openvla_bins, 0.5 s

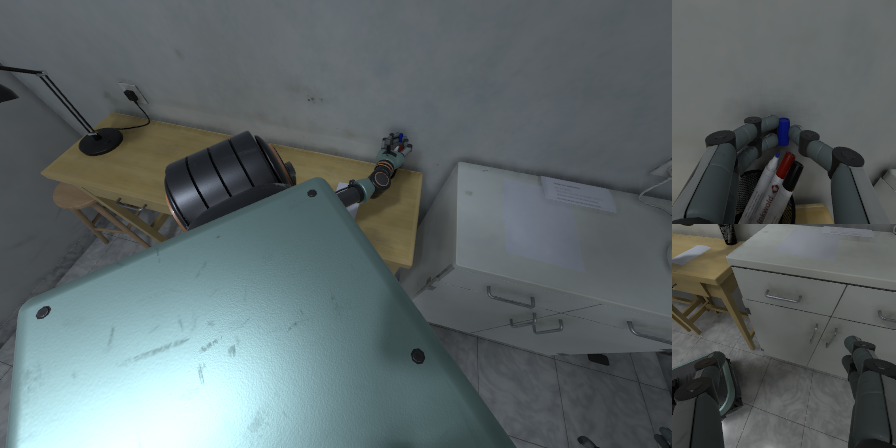R 549 411 447, -2 -38 92, 100 -7 0, 126, tips 0 -75 146, 12 74 147, -12 74 147. L 228 -300 846, 44 -77 47, 88 29 -37, 9, tips 0 13 145, 12 -13 147, -12 -13 147. Camera 741, 0 -50 -86

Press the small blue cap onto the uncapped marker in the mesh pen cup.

128 128 128 128 128 128 255 128 128 128 128 128 128 128 128 128 128 128 136 121 128 120 0 128 128 128 128 128 128 128 128 128
